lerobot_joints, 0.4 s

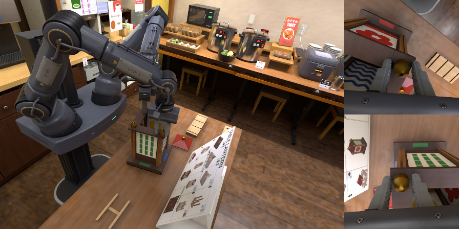R joints -35 44 -12 81 -11 65 106, 497 -9 253, 0 0 -100, -96 -27 0, 31. L joints 21 33 62 117 -47 70 -83, 349 89 252, 0 -1 -100, -51 86 -1, 31. Torso joints 584. Base. Camera 733 -510 772, -30 74 -61, 89 45 11
{"right_j1.pos": -35.2, "right_j2.pos": 44.2, "right_j3.pos": -11.7, "right_j4.pos": 80.8, "right_j5.pos": -10.9, "right_j6.pos": 64.8, "right_j7.pos": 105.8, "right_grip.pos": 28, "left_j1.pos": 20.8, "left_j2.pos": 32.6, "left_j3.pos": 62.1, "left_j4.pos": 117.4, "left_j5.pos": -46.8, "left_j6.pos": 70.1, "left_j7.pos": -83.0, "left_grip.pos": 29, "t1.pos": 583.9, "forward.pos": 0.0, "left.pos": 0.0, "turn_left.pos": 0.0}

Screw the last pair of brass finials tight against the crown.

{"right_j1.pos": -27.7, "right_j2.pos": 43.8, "right_j3.pos": 0.1, "right_j4.pos": 80.7, "right_j5.pos": -19.5, "right_j6.pos": 66.3, "right_j7.pos": 59.2, "right_grip.pos": 28, "left_j1.pos": 12.7, "left_j2.pos": 27.2, "left_j3.pos": 50.4, "left_j4.pos": 117.3, "left_j5.pos": -41.2, "left_j6.pos": 65.3, "left_j7.pos": -35.7, "left_grip.pos": 29, "t1.pos": 584.4, "forward.pos": 0.0, "left.pos": 0.2, "turn_left.pos": 0.0}
